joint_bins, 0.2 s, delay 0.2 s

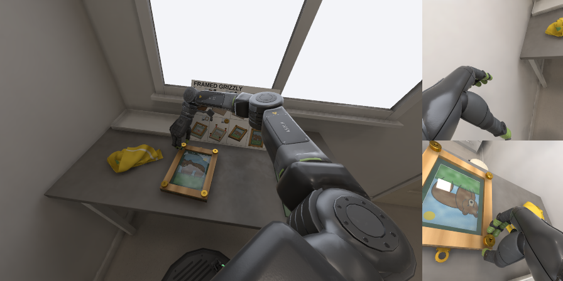R joints 92 39 -100 59 -49 80 83, 542 -238 49, 1 0 -100, -34 94 0, 31, tips 15 24 125, 23 69 125, 6 69 126, -10 41 65, -22 40 59. L joints 59 119 -19 124 113 -74 22, 298 406 348, 0 0 -100, -100 0 0, 96, tips 15 12 123, 21 -106 124, 4 -106 125, -13 -107 122, -28 -104 102. Torso joints 232. Base. Head -36 41. Camera 109 -50 542, 55 -45 -71, -59 -81 6

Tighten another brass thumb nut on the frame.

129 100 117 101 101 164 45 82 128 128 128 128 128 128 128 128 128 128 128 128 128 128 128 128 128 128 128 128 128 128 255 128 128 128 128 128 128 128 128 128 128 128 128 128 128 128 128 128 128 128 128 128
